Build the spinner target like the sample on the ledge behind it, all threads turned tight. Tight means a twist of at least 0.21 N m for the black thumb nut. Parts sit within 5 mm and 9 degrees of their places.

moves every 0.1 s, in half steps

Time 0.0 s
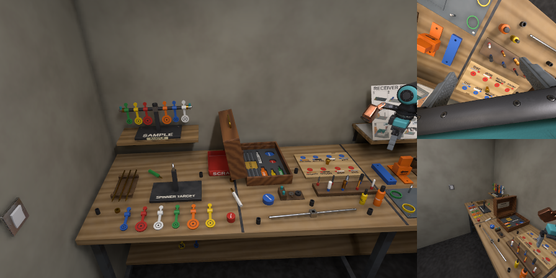C531 R696665497500600500429500430110

R500498497
B501501500
B503505499
B506510498
B510515497
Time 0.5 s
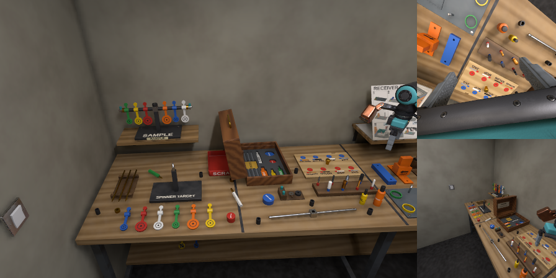C531 R693665497500600500429500430110

R500498497 B513520496
B516525495
B519530494
B522534493
B525538492
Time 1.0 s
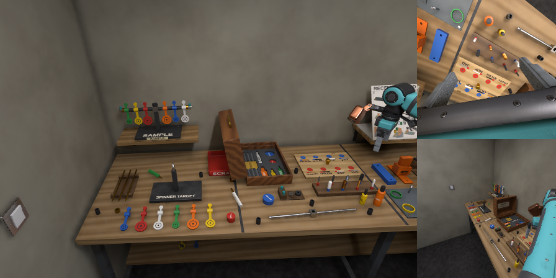C531 R680665495500600500427500431110

B528542491
B530545490
B532549490
B534552490
B536555489
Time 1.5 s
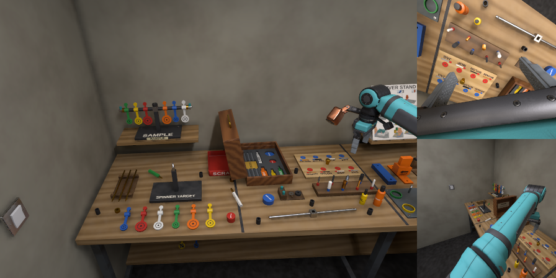C531 R653665493500600500425500434110

B538557488
B539559487
B540561487
B541562487
B541563488
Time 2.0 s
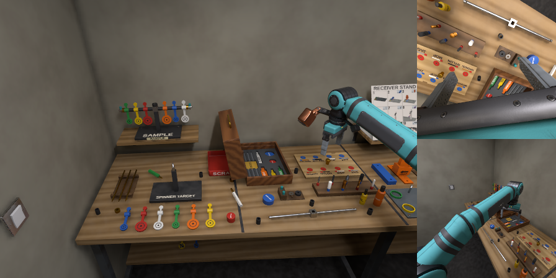C531 R621665491500600500422500438110

B542563487
B542563487
B542563487
B541562487
B540561487
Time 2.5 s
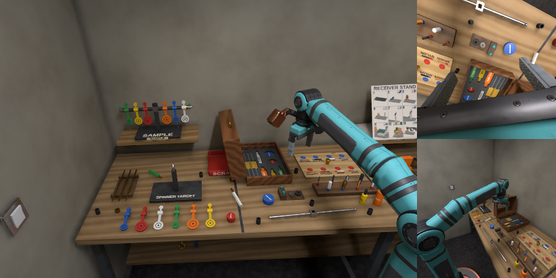C531 R587665490500600500419500442110

B539559488
B537557488
B536555489
B534553489
B533550490
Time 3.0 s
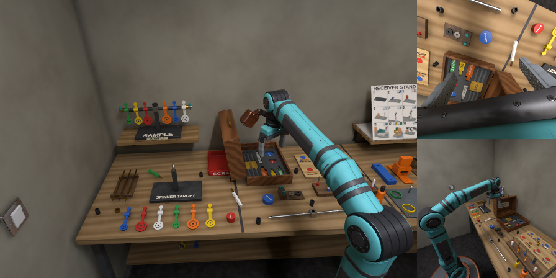C531 R558665491500600500416500445110

B530546490
B528542491
B525538492
B523534493
B520530494
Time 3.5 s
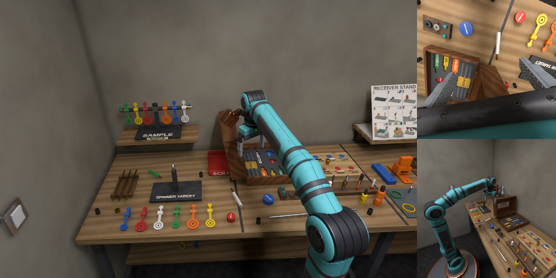C531 R537665493500600500415500448110

B517526495
B513521496
B510516497
B507511498
B504506499
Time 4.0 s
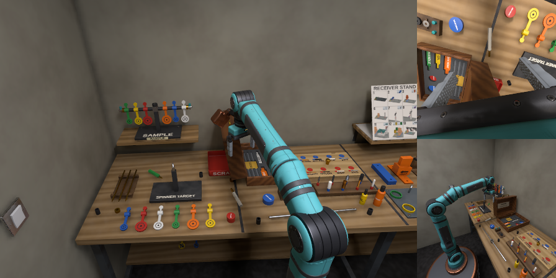C531 R527665493500600500414500449110

hold
hold
hold
hold
hold
R507502496500498500460
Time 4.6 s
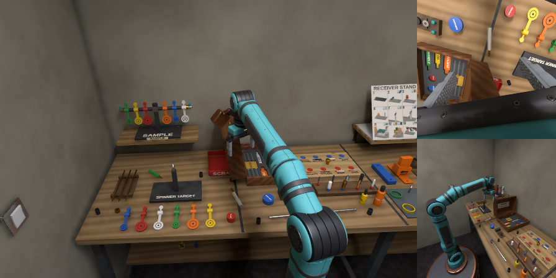C531 R527665494500600500414500449110

R516510491500494500460
R530520486500488500460
R543528483500482500460
R558540478500478500477
R571548474500472500500
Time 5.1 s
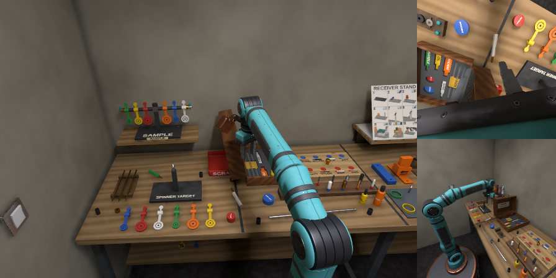C531 R536671491500600500421500439044

R585560469500468500500
R594564467501464499500
R597568464501462499500
R597568464501460499500
R597570464500460500500
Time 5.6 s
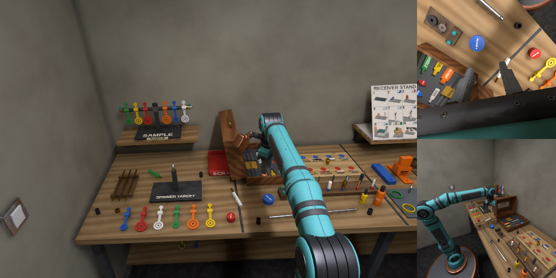C531 R555685484500600500440500420044

R598570466500462500500
R598570466499462499500
R598568466500462497500
R598570466500460497500
R600570464501462499500
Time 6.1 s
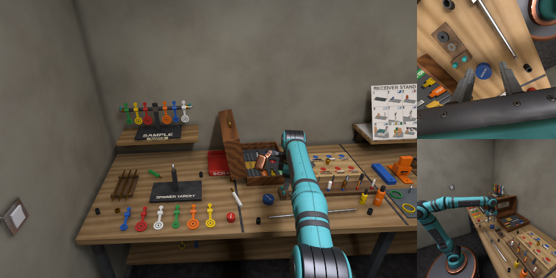C531 R579703475500600500470500405044

R600570464500462500500
R598568466499462499500
R592564468499464499500
R584558471500466497500
R571548474500472497500
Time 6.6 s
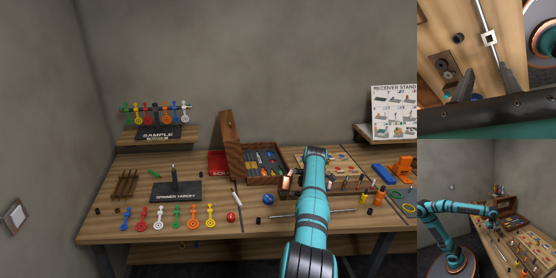C531 R600718468499600500498500400044

R558540478499478499500
R543528485499484499500
R529518490500490500500
R516508494
hold
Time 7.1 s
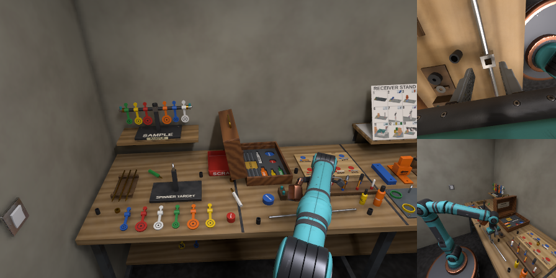C531 R607724465499600500508500400044

hold
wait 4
R500496497
hold
hold
hold
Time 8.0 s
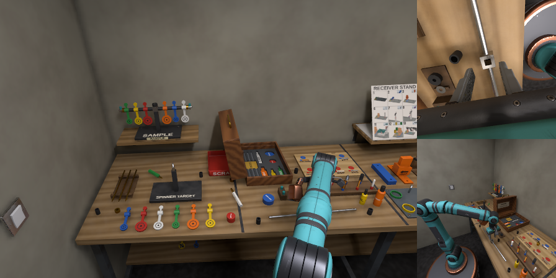C531 R607724465500600500508500400044

R499506496
R499518496
R499536496
R499548496
R499552496
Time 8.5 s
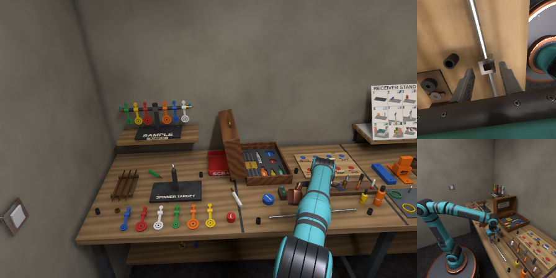C531 R607729465500600500508500400044

R499546496
R500534497
R500520497
hold
hold
